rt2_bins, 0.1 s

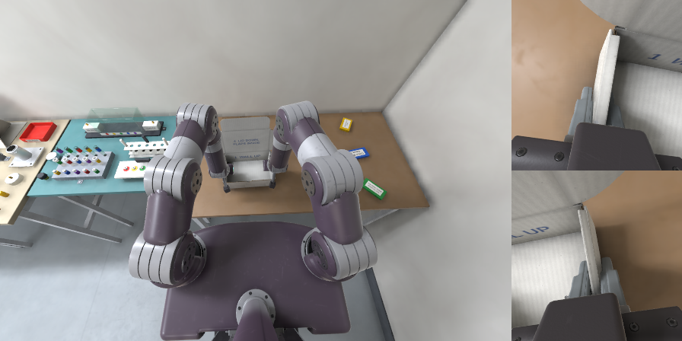R 491 -95 42, 49 2 -87, 4 -100 0, 14. L 482 134 25, 49 2 -87, 5 -100 0, 13. Base. Camera 5 -2 850, 50 -2 -87, -3 -100 0

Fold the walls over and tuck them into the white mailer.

0 128 128 126 128 128 128 230 128 128 128 128 128 128 229 128 128 128
